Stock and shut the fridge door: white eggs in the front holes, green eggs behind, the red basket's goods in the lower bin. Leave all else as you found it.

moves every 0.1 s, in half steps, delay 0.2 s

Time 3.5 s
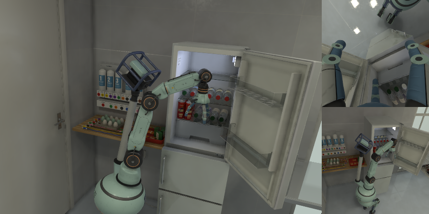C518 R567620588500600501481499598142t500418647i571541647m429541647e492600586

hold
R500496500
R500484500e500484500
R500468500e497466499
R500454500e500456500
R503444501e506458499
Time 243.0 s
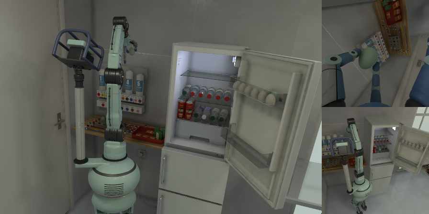C518 R448540680516575564409537479097t500455646i597556627m490508648e437570599

B443469503
B440468503
B441468504
B443469504
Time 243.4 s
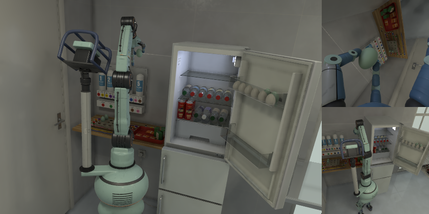C518 R464540659515575564410537478097t500455646i597556627m490508648e453570578

B445470503
B449472502
B456476502
B464481502
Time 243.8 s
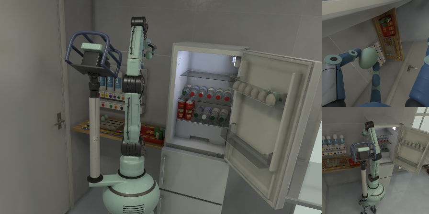C518 R481540637515575565410537477097t500455646i597556627m490508648e471570555

B471485502
B480489501
B490494501
B497497498
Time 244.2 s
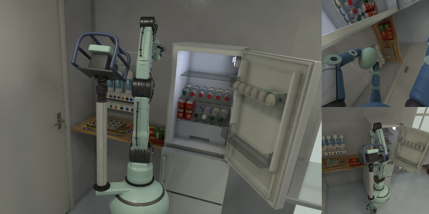C518 R492540621514575565410537477097t500455646i597556627m490508648e483570541

B501497492
B502493483
B501488474
B500484465
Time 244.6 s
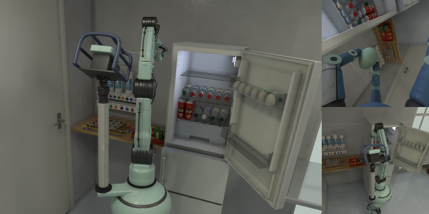C518 R495540620515575565410537478097t500455646i597556627m490508648e485570539

B501481457
B501477449
B501474442
B501471435
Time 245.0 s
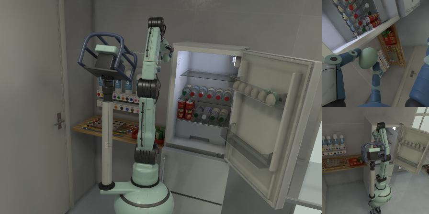C518 R511540620522575562408537489097t500455646i597556627m490508648e493570541

B502469430
B501467426
R500500500 B501466423
B501465420
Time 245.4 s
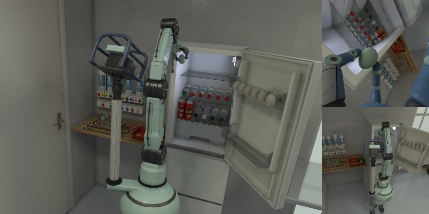C518 R534540617532575558407537504097t500455646i597556627m490508648e501570542

B501463417
B501464418
B501463417
B502464419
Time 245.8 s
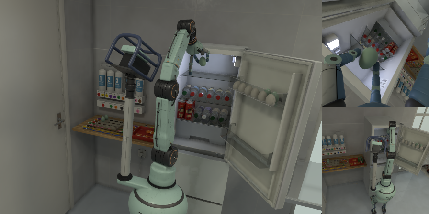C518 R564540606545575548411537526097t500455646i597556627m490508648e514570541

B502465422
B501468426
B501469430
B501472436
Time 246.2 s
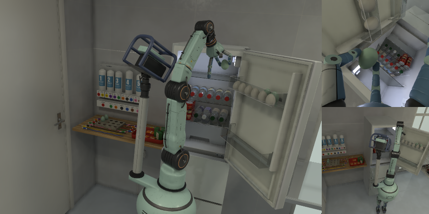C518 R595540586556575534421537549097t500455646i597556627m490508648e530570536

B501474442
B501477449
B502481456
B502485465
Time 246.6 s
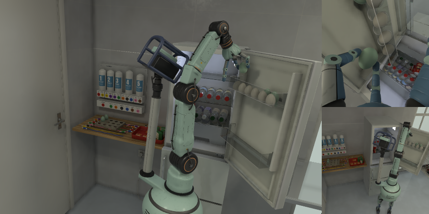C518 R610540569561575524431537562097t500455646i597556627m490508648e537570532

B501488473
B500492482
B500496490
hold
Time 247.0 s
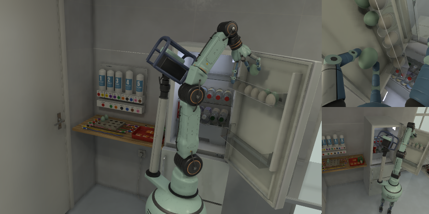C518 R619540557564575517438537569097t500455646i597556627m490508648e542570528

hold
hold
hold
R504502499
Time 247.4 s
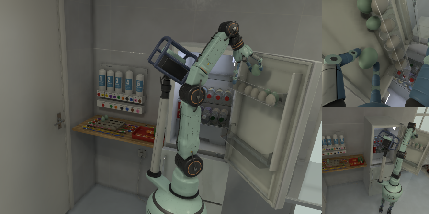C518 R620540555564575516439537570097t500455646i597556627m490508648e543570527

R524512503499502506500
R545522508496502511500
R551536511494502517500
R539544508493502521500
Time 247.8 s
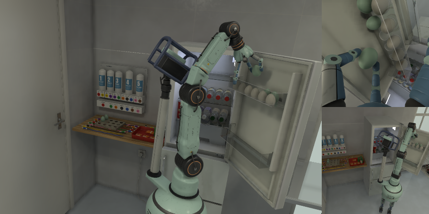C518 R621541555563576515439536571097t500455646i597556627m490508648e544570528

R518548502493502521500
R504546499494500519500
R498540498496500518500
R498536500496500518500
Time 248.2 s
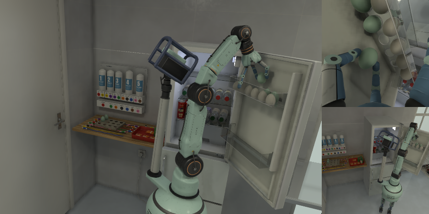C518 R630551557552585511435531570097t500455646i597556627m490508648e553570532

R500532498497500514500
R500526498496500511500
R498522498496500509500
R498520498498500508500
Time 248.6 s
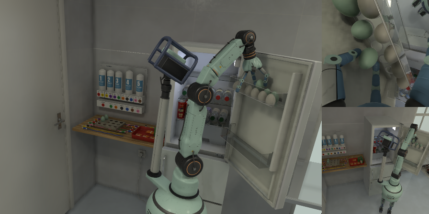C518 R629559556541591508432524569097t500455646i597556627m490508648e553570532

R500518498499500506500
R500516498499500506500
R500516500
R498514500499500504500
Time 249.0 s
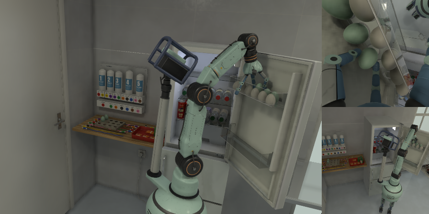C518 R629564555536593507431522569097t500455646i597556627m490508648e552570532

R498508500
hold
hold
hold
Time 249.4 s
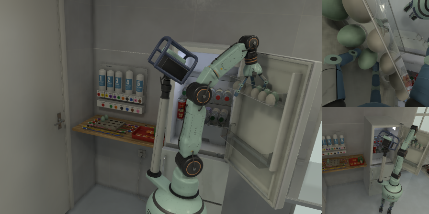C518 R629566555533594506430520568098t500455646i597556627m489508648e552570531

Rt500487500m497502500
Rt500486500m496502500
Rt500486500
Rt500495499
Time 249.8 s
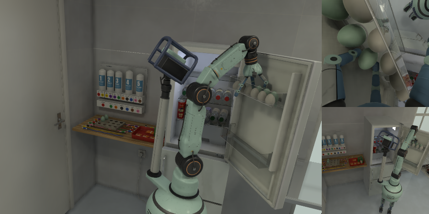C518 R629566555533594506430520568099t500454646i597556627m489508648e552570531

Rt500502500m500500499
Rt500504500
Rm501499499
Rt500503500m500499499
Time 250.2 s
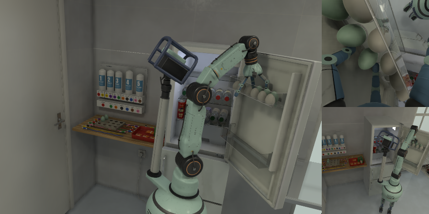C518 R629566555533594506430520568108t500443646i597556627m486510648e552570531

Rm499499500
Rt500502500
hold
hold
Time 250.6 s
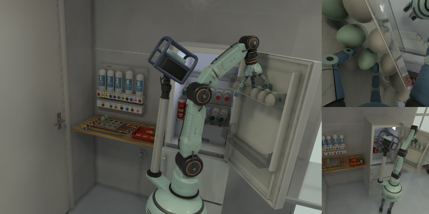C518 R629566555533594506430520568106t500446646i597556627m486509647e552570531

hold
R500488500501500496500t500499500
R498474502502500492500
R499460504503500486500
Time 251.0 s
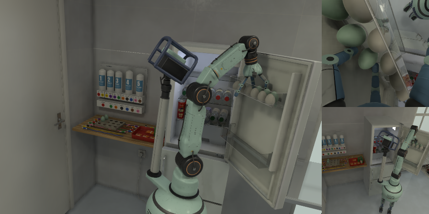C518 R629566555533594506430520568105t500447646i597556627m485509647e552570531

R501448504504500480500
R499434504508500473500
R494428501509500469500
R473430492509500469500
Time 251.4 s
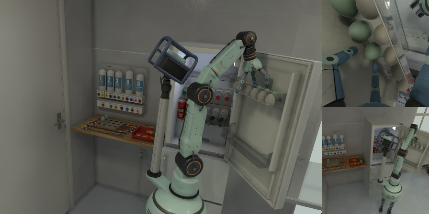C518 R629558556542590508432525569106t500446646i597556627m485509647e553570532

R450440483508500473500
R445456480506500481500
R453474482503500486500
R475488491
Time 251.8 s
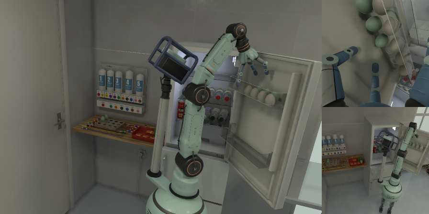C518 R624543555560579513439535571106t500446646i597556627m485509647e548570530

hold
hold
hold
Rm508495499
